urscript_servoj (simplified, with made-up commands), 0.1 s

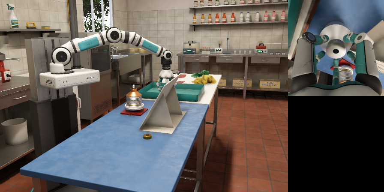R joints -62 64 52 0 64 144, 401 632 125, 0 0 -100, 13 -99 0, 72, tips 0 -44 147, 41 -13 146, 26 35 147, -26 36 146, -42 -13 147. Torso joints 738. Base. Camera 1572 -865 543, -66 71 -24, 73 68 -2
servoj([-1.0760, 1.1183, 0.9125, -0.0018, 1.1103, 2.5200])
rq_move(139)
set_thumb([0.000, -0.044, 0.147])
set_index([0.041, -0.013, 0.146])
set_middle([0.026, 0.035, 0.147])
set_ring([-0.026, 0.036, 0.146])
set_little([-0.042, -0.013, 0.147])
set_torso([0.738])
set_base([0.000, 0.000, 0.0000])

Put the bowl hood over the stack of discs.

servoj([-1.0750, 1.1244, 0.9150, -0.0008, 1.0973, 2.5187])
set_middle([0.025, 0.035, 0.147])
set_ring([-0.025, 0.036, 0.146])
